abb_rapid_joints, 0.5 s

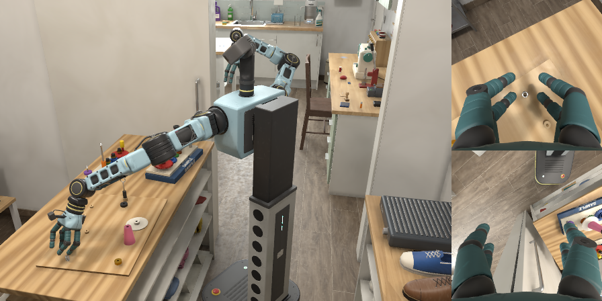R joints 137 67 -103 102 -65 116 129, 392 -329 397, 0 0 -100, 0 100 0, 112, tips 19 -66 131, 19 66 131, -19 66 131, -19 -66 131. L joints 71 108 -104 72 -108 45 -19, 201 822 70, 0 53 -85, 100 1 0, 35, tips 19 26 131, 19 -25 131, -19 -25 131, -19 26 131. Torso joints 754. Base. Camera -975 1264 979, 61 -67 -43, -74 -67 -1
T_ROB_R: MoveAbsJ [137.3,67.0,-103.3,101.9,-64.8,115.6,128.5], vmax, fine, tool0;
T_ROB_R: g_MoveTo 111.7;
T_ROB_R: Set_thumb [18.6,-65.9,131.1];
T_ROB_R: Set_index [18.6,65.7,131.2];
T_ROB_R: Set_middle [-18.6,65.7,131.2];
T_ROB_R: Set_ring [-18.6,-65.7,131.2];
T_ROB_L: MoveAbsJ [71.0,107.8,-104.1,71.9,-107.5,45.1,-19.4], vmax, fine, tool0;
T_ROB_L: g_MoveTo 35.0;
T_ROB_L: Set_thumb [18.6,25.8,131.1];
T_ROB_L: Set_index [18.6,-25.4,131.0];
T_ROB_L: Set_middle [-18.6,-25.4,131.2];
T_ROB_L: Set_ring [-18.6,25.6,131.3];
Set_torso [753.9];
Set_base [0.0,0.0,0.0];

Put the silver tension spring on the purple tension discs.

T_ROB_R: MoveAbsJ [137.3,67.0,-103.3,101.9,-64.7,115.7,128.6], vmax, fine, tool0;
T_ROB_L: MoveAbsJ [71.0,107.5,-105.0,71.0,-106.9,44.4,-19.0], vmax, fine, tool0;
T_ROB_L: Set_thumb [18.6,25.2,131.2];
T_ROB_L: Set_index [18.6,-25.6,131.5];
T_ROB_L: Set_middle [-18.6,-25.8,131.3];
T_ROB_L: Set_ring [-18.6,26.0,131.3];
